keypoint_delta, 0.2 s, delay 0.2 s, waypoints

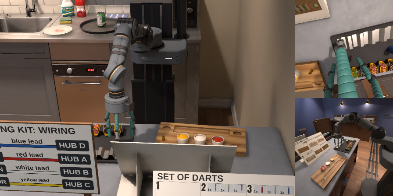R -143 958 1418, 1 100 -6, -90 -2 -44, 96. Base. Camera 1917, -1 48 88, 100 3 0

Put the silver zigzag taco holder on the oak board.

R424509490498502494498498494 B500500500
